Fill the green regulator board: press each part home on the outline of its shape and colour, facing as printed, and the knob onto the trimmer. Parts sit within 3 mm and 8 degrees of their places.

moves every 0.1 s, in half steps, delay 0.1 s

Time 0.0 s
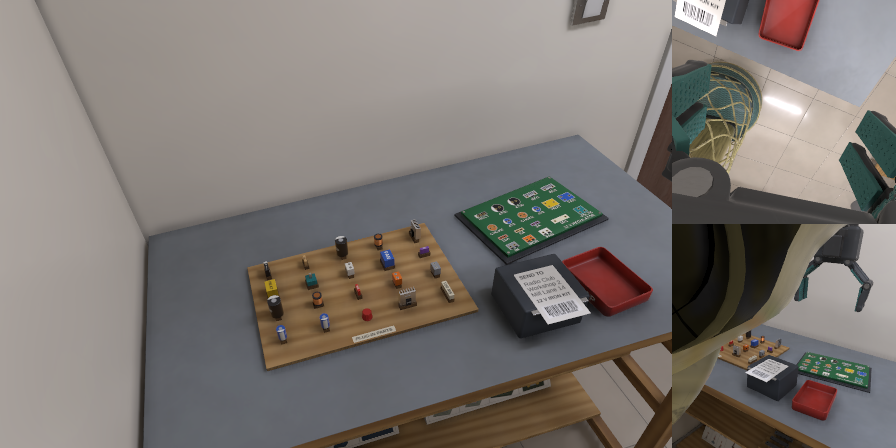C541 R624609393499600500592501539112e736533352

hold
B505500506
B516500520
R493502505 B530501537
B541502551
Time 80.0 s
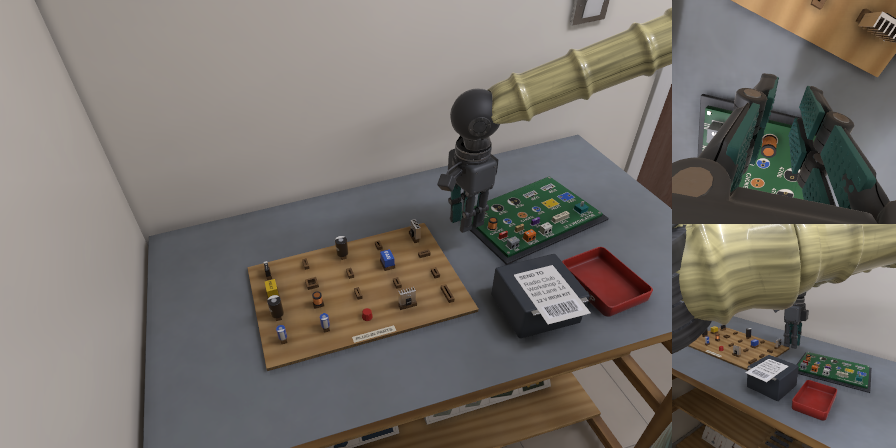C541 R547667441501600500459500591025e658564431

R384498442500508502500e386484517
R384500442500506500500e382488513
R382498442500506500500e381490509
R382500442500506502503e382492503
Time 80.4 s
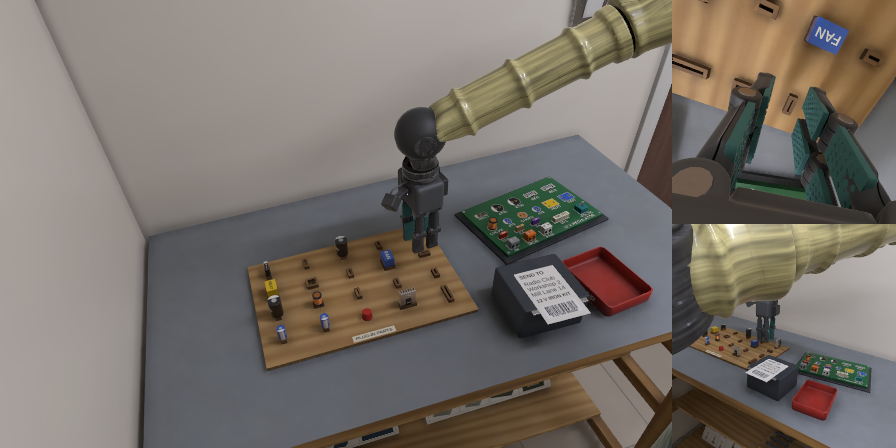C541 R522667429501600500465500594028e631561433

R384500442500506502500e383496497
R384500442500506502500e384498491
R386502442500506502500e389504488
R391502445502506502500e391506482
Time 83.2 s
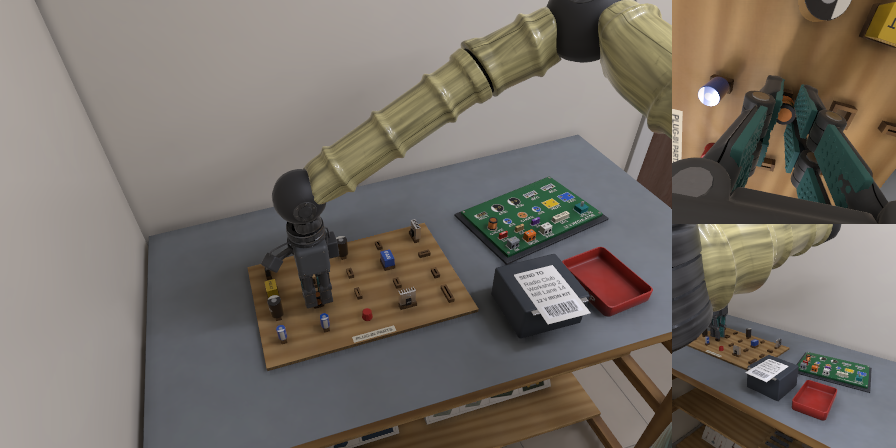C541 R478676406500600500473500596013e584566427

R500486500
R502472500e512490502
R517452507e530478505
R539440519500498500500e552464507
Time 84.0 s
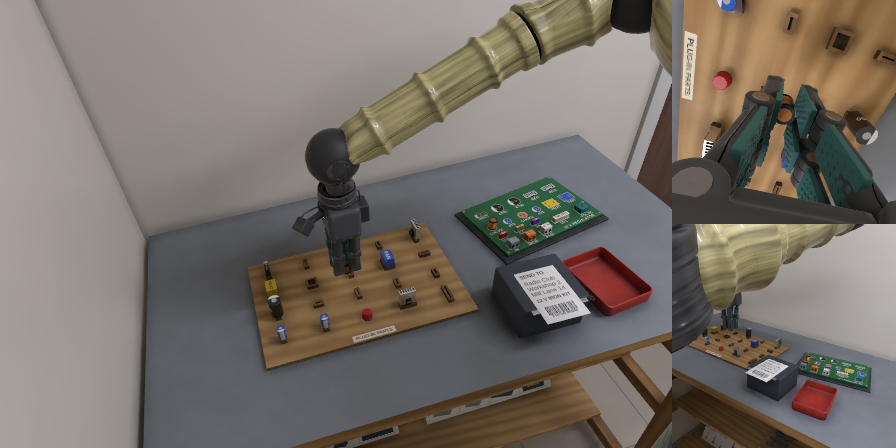C541 R498662417499600501470499595013e608559431

R615500554498494498500e620502512
R615500554500494498500e617504505
R614500556e616506499
R612500555500496500500e617506493
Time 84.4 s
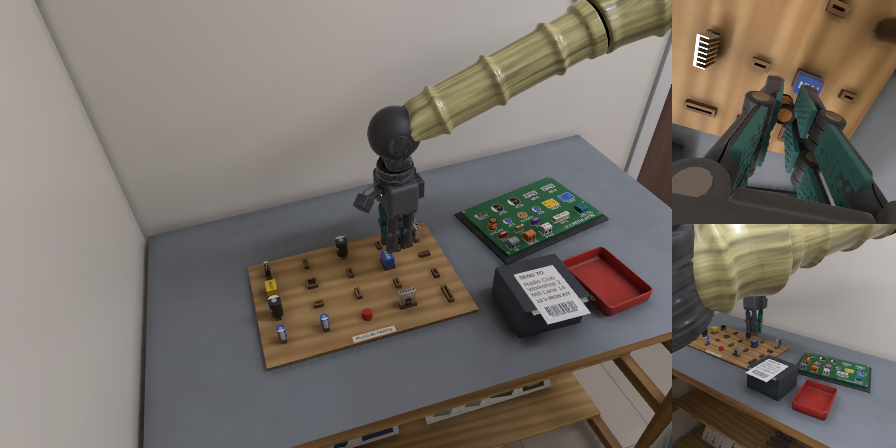C541 R523662429500600500466500594013e634560433

R614500556500494500500e615512489
R614498556500494498500e614516485
R612500555500494498500e611520480
R612500557e608522475
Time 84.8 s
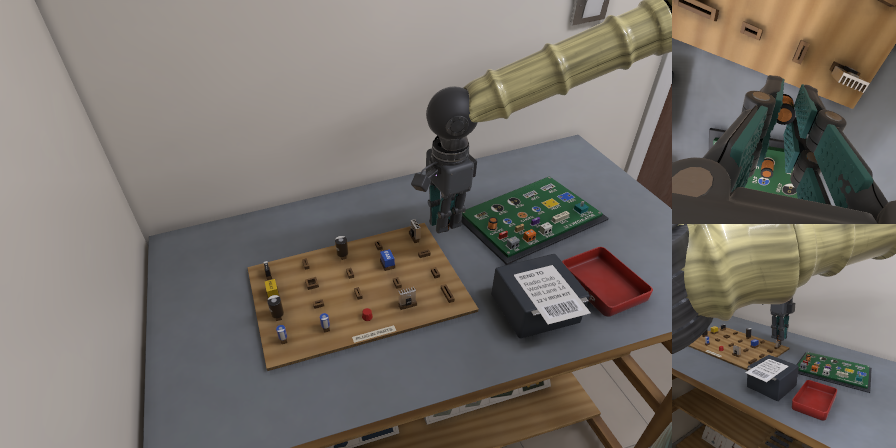C541 R547662441499600500462499593013e660563430

R612500555500496498500e604522471
R613500553500494498500e599526468
R609506553500494498500e591530466
R603514550500496498500e581530467
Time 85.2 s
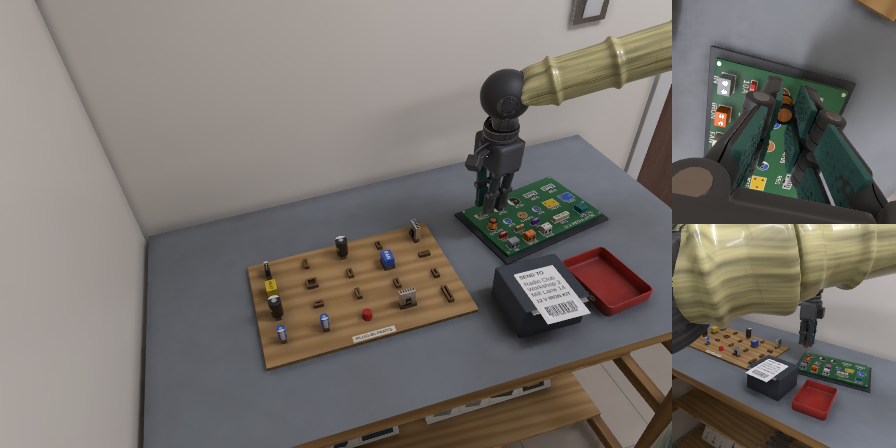C541 R572663454499600500459500591013e683569423

R584524542500496498500e561530474
R564532531e537526484
R537534518500498498500e517516493
R517530509e506514499
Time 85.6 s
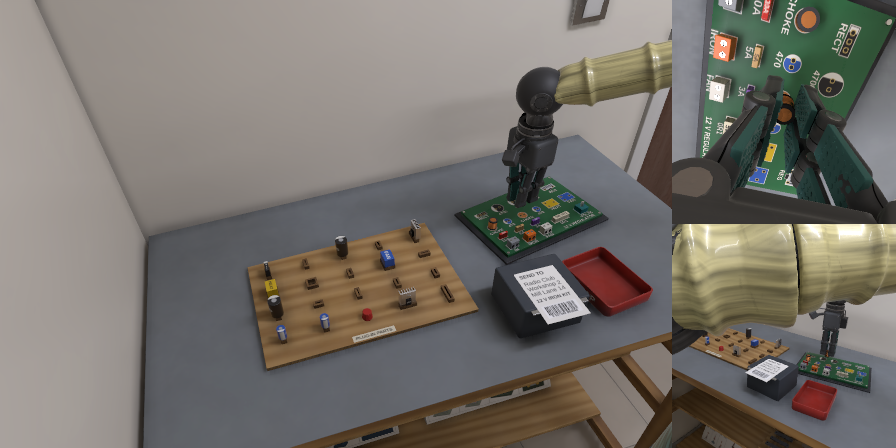C541 R586669461499600500457500590013e693575419

R506524503e500508502
R502516500
hold
hold
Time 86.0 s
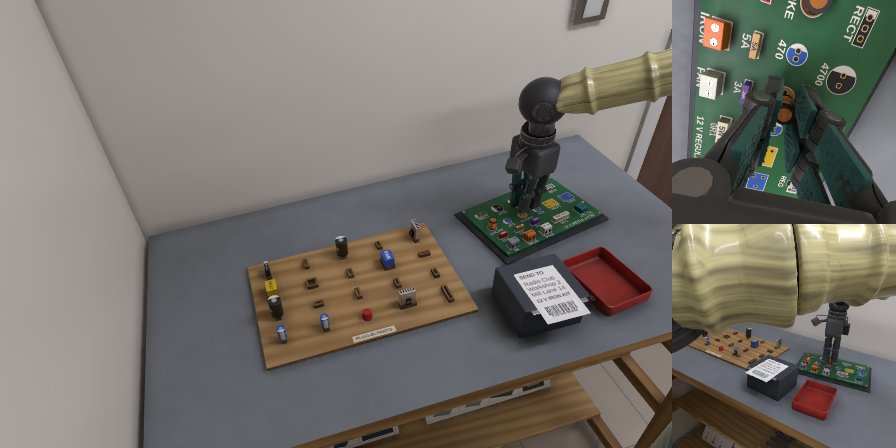C541 R587673462500600500457500590013e692576419

hold
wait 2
R496500497
hold
hold
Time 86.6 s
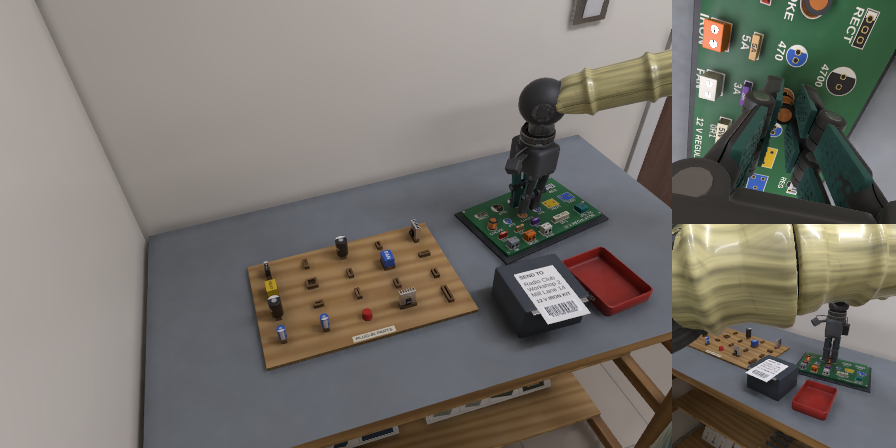C541 R587673461500600500457500590013e692576419

hold
R500500500500502500500
R500504500500504500500
R498510498
R498514498
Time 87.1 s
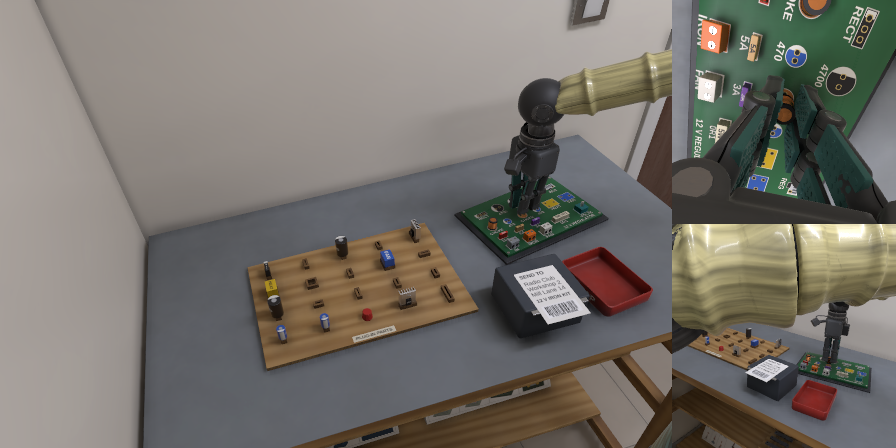C541 R587674461500600500458500591013e692576419

R500516498
R500520498
R500522500
hold
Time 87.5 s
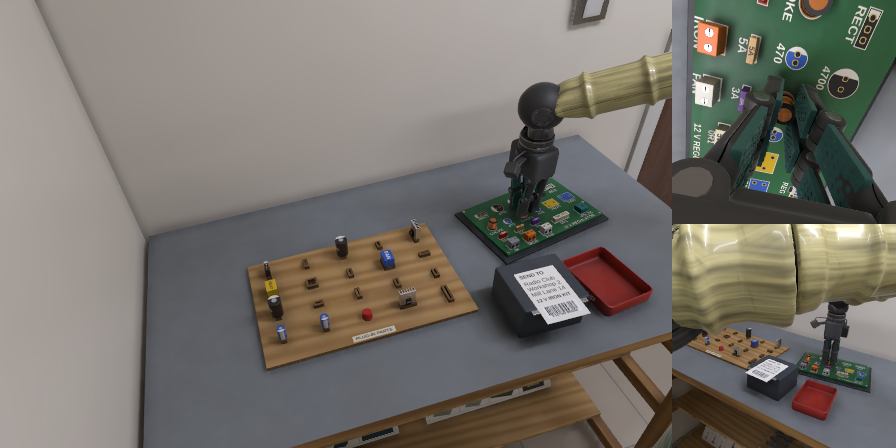C541 R587676461500600500458500591013e691576420

hold
R500504500500500500505
R500498500500500500510
R500496500500500500508
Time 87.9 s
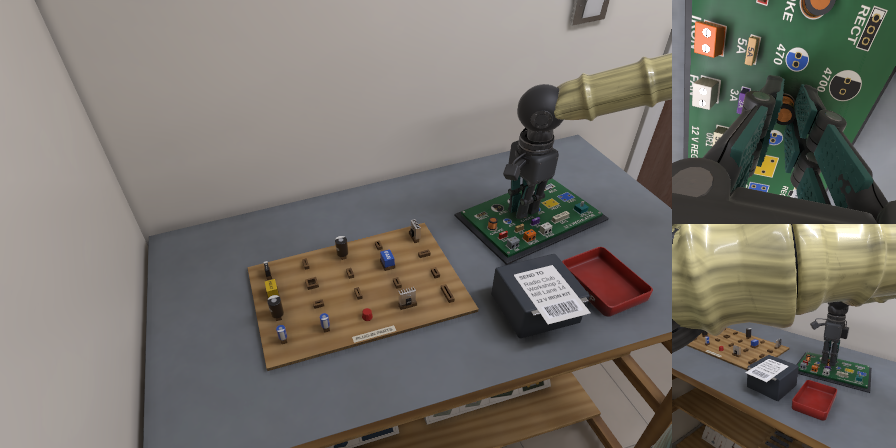C541 R587676461500600500458500591017e691576420

R498492498
R498482498
R494472497
R478464488500494500500
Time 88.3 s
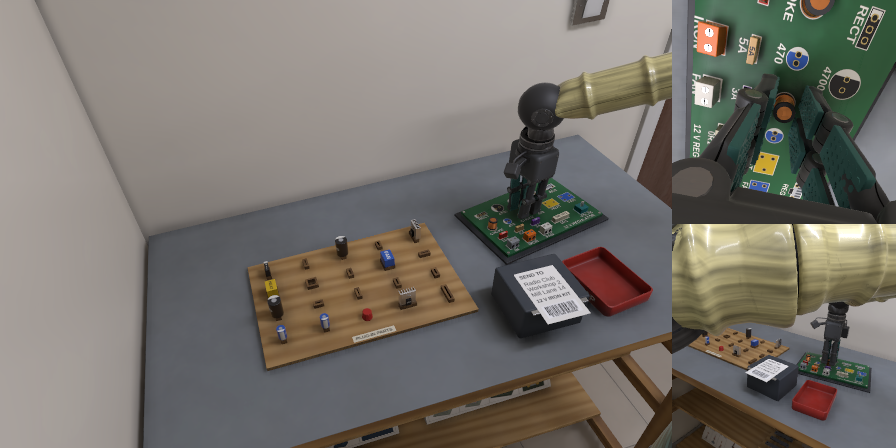C541 R587674461500600500458500591021e692575419

R456464474500486498500e478486511
R424472457500476498500
R402484443500470500503
R389492435500464500500e411472536
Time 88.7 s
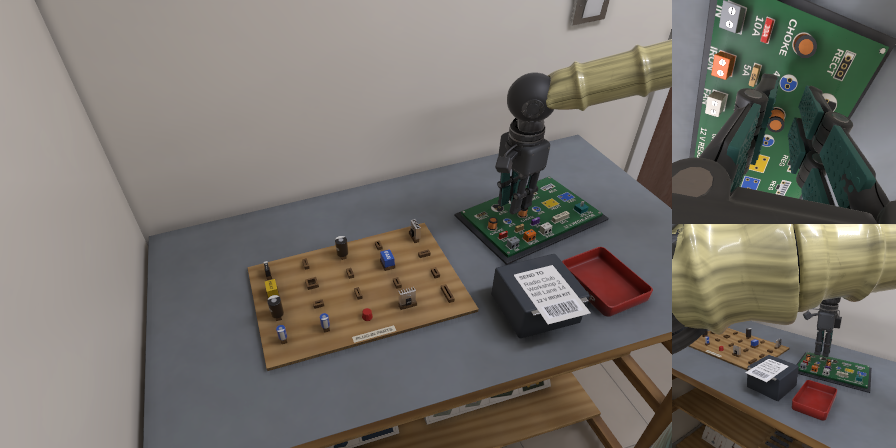C541 R575667454500600500446500584022e681570424

R389498435500464500500e405478535
R389500435498464500500e395480533
R385500434498464502500e394482529
R386500432500464502500e391486524
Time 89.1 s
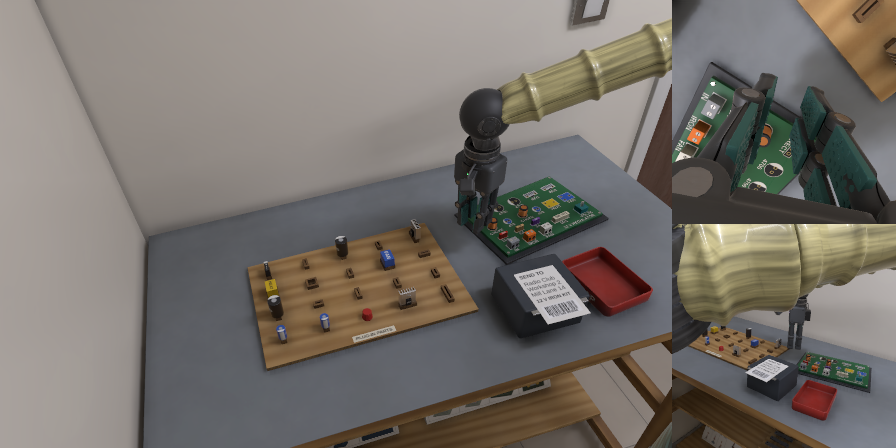C541 R551667440501600500426501567024e659565431

R387498435500464502503e389490520
R389498435500464502500e384492515
R387500435500464502500e385492509
R387500435500464502500e384498505
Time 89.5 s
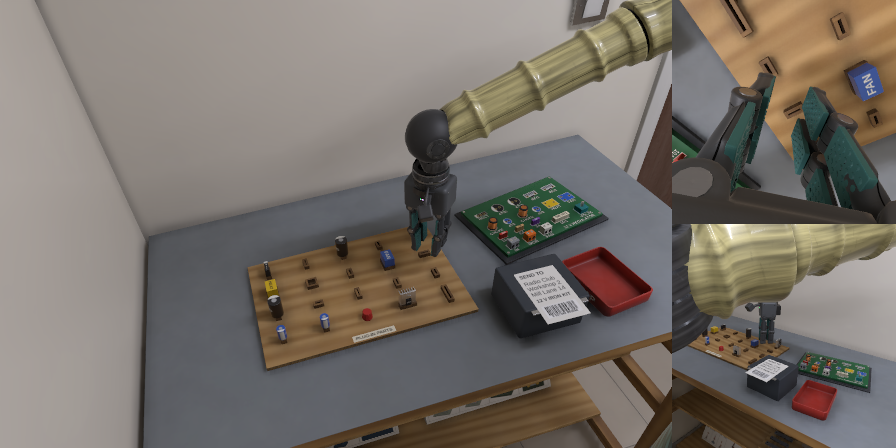C541 R527667425501600500410500544027e633563434

R387500435500464502500e383500499
R387498435500464502500e385504495
R387500435500462500500e380506488
R387498437500464502503e383508483
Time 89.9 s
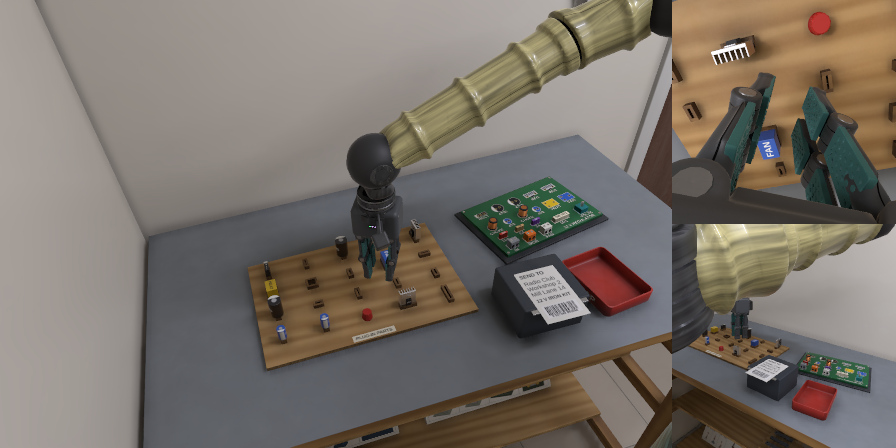C541 R502667411500600500402500518027e607563432

R387500435500464502500e388514479
R389500437500464502500e389512473
R393502438500466502500e393516470
R409504448500472502500e410518471
